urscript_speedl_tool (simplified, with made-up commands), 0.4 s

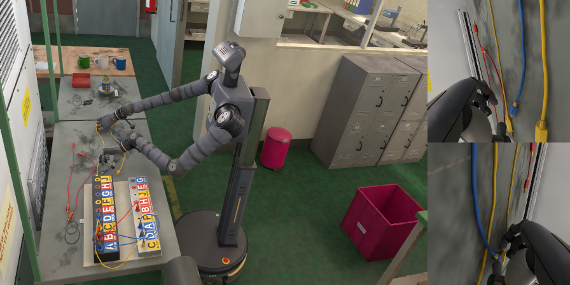R -528 1239 1883, -60 64 48, -56 10 -83, 11, tips 17 28 106, 18 65 108, 6 44 74, -10 40 66, -21 39 60. L -401 1208 1459, -32 64 -70, 86 -10 -49, 19, tips 17 -23 107, 17 -70 108, 7 -43 74, -10 -40 66, -21 -39 59. Base. Camera 1237, 8 55 83, 99 -14 0

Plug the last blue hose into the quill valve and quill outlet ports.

right: speedl(in_tool([0.000, 0.001, 0.000, 0.00, 0.00, 0.00]), a=5)
right: rq_move(225)
right: set_thumb([0.000, 0.000, 0.000])
right: set_index([0.000, 0.000, 0.000])
right: set_middle([0.000, 0.000, 0.000])
right: set_ring([0.000, 0.000, 0.000])
right: set_little([0.000, 0.000, 0.000])
left: speedl(in_tool([0.049, -0.007, 0.043, -0.02, 0.00, -0.01]), a=5)
left: rq_move(217)
left: set_thumb([0.000, 0.000, 0.000])
left: set_index([0.000, 0.004, 0.000])
left: set_middle([0.000, 0.000, 0.000])
left: set_ring([0.000, 0.000, 0.000])
left: set_little([0.000, 0.000, 0.000])
set_base([0.000, 0.000, 0.000])
